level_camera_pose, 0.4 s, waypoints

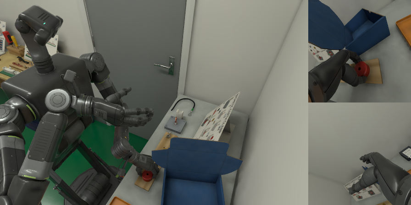R -49 397 466, 77 13 63, 61 14 -78, 96, tips 15 -12 123, 21 106 124, 4 106 125, -13 107 122, -28 104 102. L -34 931 514, 7 100 0, -99 7 8, 47, tips 15 -15 124, 24 -78 125, 6 -78 125, -10 -41 58, -21 -40 52. Base. Camera 962, 0 66 75, 100 0 0
R488599366577513563561514422096t500500500i500500500m500500500r500500500l500500500 L491733379507600500401507508047t500500500i500500500m500500500r500500500l500500500 B500500500

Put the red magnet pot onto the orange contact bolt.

R488599367577513563561514422096 L486725382507600499401507508033t503464490i498520496m500517495r499497498l500498499
